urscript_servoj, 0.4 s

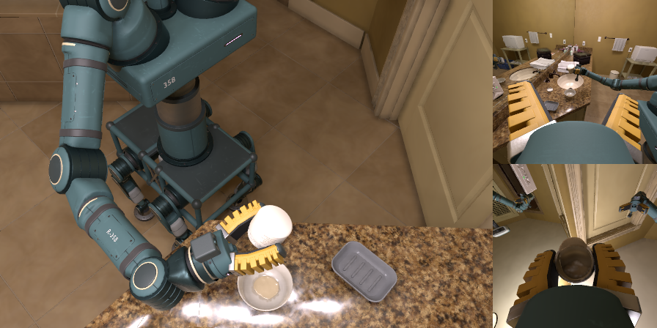R joints 64 112 116 76 147 -62 98, 655 -303 274, 43 82 38, -88 47 0, 49. L joints 21 19 3 100 65 83 51, 541 193 470, 18 -98 -7, -98 -18 -11, 87. Torso joints 215. Camera 834 -550 890, -39 42 -82, 72 70 2
servoj([1.1108, 1.9549, 2.0246, 1.3195, 2.5600, -1.0809, 1.7134]) # right
rq_move(111) # right
servoj([0.3637, 0.3351, 0.0571, 1.7370, 1.1408, 1.4550, 0.8972]) # left
rq_move(1) # left
set_torso([0.215])

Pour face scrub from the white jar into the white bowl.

servoj([1.0958, 1.8240, 2.0322, 1.3928, 2.5974, -0.9791, 1.8355]) # right
rq_move(139) # right
servoj([0.3652, 0.3368, 0.0564, 1.7356, 1.1405, 1.4569, 0.8964]) # left
